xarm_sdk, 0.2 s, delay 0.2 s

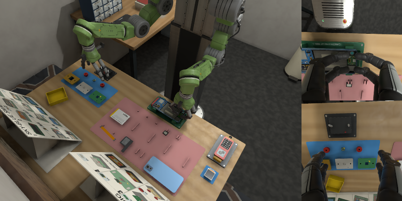R 425 -285 106, 0 0 -100, 0 100 0, 126, tips 18 -74 147, 18 74 147, -18 74 147, -18 -74 147. L 324 212 31, 0 0 -100, 0 100 0, 11, tips 19 14 130, 18 -13 131, -18 -13 130, -18 13 130. Base. Camera 894 444 889, -50 -37 -79, -61 79 1
right.set_servo_cartesian([425.1, -284.6, 106.3, -180.0, -0.1, 180.0])
right.set_gripper_position(850)
right.move_thumb(18.4, -73.8, 146.7)
right.move_index(18.4, 73.7, 146.7)
right.move_middle(-18.4, 73.7, 146.7)
right.move_ring(-18.4, -73.7, 146.7)
left.set_servo_cartesian([323.9, 211.8, 30.8, 179.9, 0.0, 180.0])
left.set_gripper_position(75)
left.move_thumb(18.7, 13.6, 130.4)
left.move_index(18.4, -13.5, 131.0)
left.move_middle(-18.4, -12.5, 130.3)
left.move_ring(-18.4, 12.6, 130.4)
base.move(0.0, 0.0, 0.0)

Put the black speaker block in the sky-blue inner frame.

right.set_servo_cartesian([425.0, -284.6, 106.3, -180.0, -0.1, 180.0])
right.move_index(18.4, 73.6, 146.7)
right.move_middle(-18.4, 73.6, 146.7)
left.set_servo_cartesian([395.6, 207.8, 39.5, 179.9, -0.2, 176.7])
left.set_gripper_position(165)
left.move_thumb(18.7, 20.5, 130.4)
left.move_index(18.4, -19.4, 130.0)
left.move_middle(-18.4, -20.4, 130.3)
left.move_ring(-18.4, 20.4, 130.3)
base.move(-0.1, 0.0, 0.0)
